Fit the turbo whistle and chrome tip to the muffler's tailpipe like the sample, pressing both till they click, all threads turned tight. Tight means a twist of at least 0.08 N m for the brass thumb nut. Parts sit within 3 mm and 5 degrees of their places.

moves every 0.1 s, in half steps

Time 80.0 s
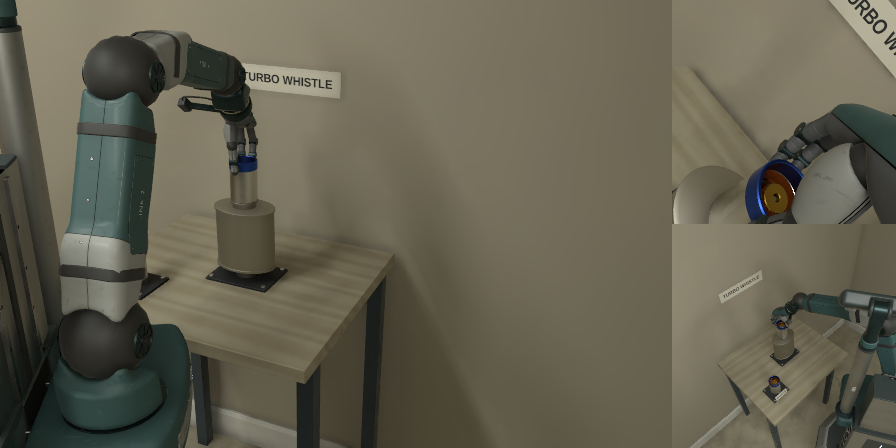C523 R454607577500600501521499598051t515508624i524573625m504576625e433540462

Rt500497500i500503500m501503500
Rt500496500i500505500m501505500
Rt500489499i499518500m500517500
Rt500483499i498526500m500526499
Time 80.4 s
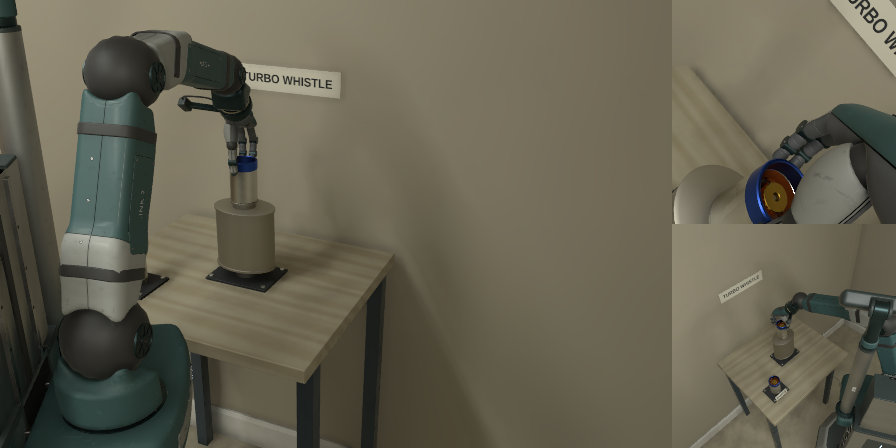C523 R455607577500600501522499598070t515501624i524585626m505588626e433540462

Rt500487499i498519500m499519499
R500498500t500494500i498511499m499509499
R500488500t500501500i499503500
R500476500
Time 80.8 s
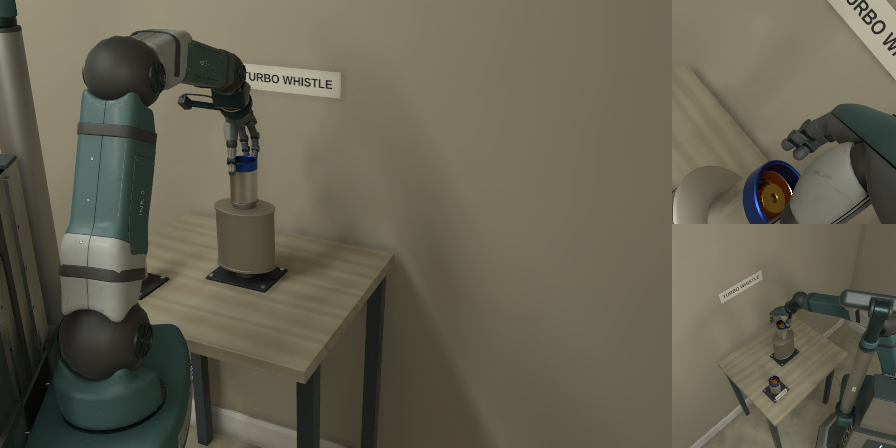C523 R455605577500600501522499598095t515492624i522602625m504602625e433540462

R500460498
R500450498
R500446498
R500452500
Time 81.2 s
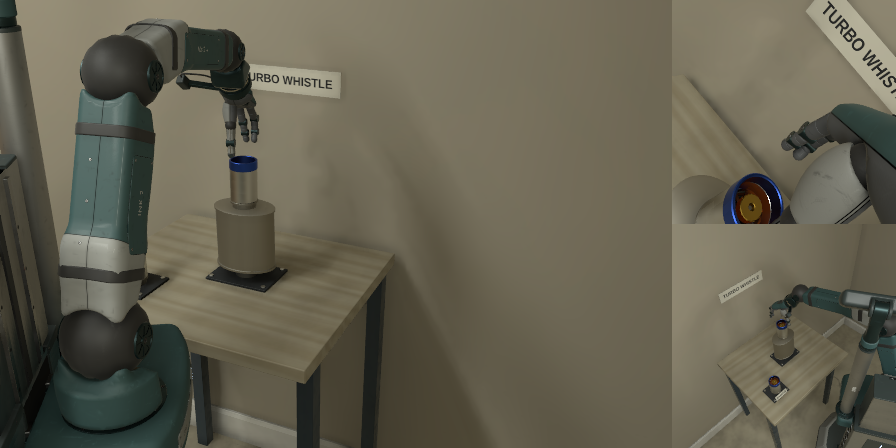C523 R455595577500600501522499598094t515492624i522601626m504602625e433540461

R500462500
R500476500
R500488500
hold
